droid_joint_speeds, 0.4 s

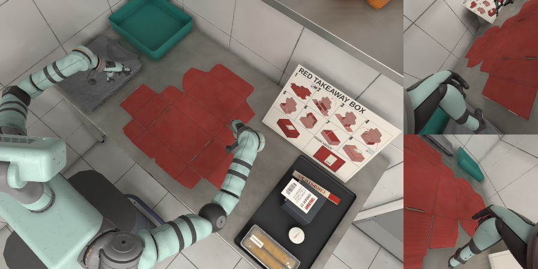R joints 58 33 -24 58 92 -76 -19, 656 -189 73, 6 7 -100, 62 78 9, 61, tips 13 -11 103, 13 89 104, 5 36 63. L joints 28 59 -10 107 87 -83 28, 516 317 126, 3 -2 -100, -90 43 -3, 32, tips 13 -8 92, 13 -68 91, 5 -36 63. Torso joints 241. Base. Camera 188 -396 1185, 31 25 -92, 65 -76 1

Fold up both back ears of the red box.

[0.00, 0.01, 0.00, 0.02, 0.00, -0.01, 0.02, 0.25, 0.000, 0.000, 0.000, 0.000, 0.000, 0.000, 0.000, 0.000, 0.000, 0.58, -0.52, -0.33, -0.78, 0.05, 0.08, -0.81, 0.65, 0.000, -0.003, 0.000, 0.001, 0.002, -0.001, 0.000, 0.000, 0.000, -0.002, 0.000, 0.000, 0.000]
